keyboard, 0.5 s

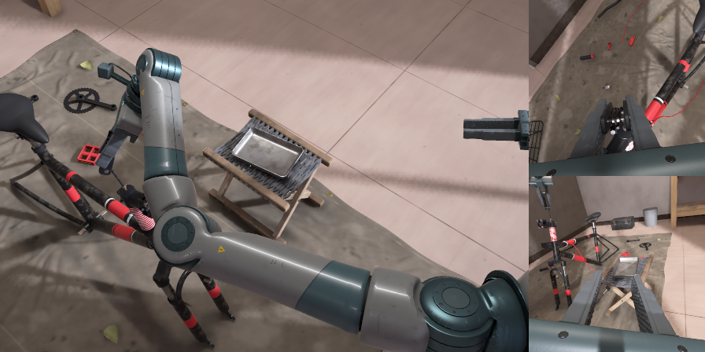R 534 1010 877, -94 26 24, 31 33 89, 45. L -343 896 695, -57 80 -19, -5 19 98, 28. Camera 1596, 1 81 58, 100 -1 0

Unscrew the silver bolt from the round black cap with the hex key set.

L> r2 w3 k4 q13 j2 x28
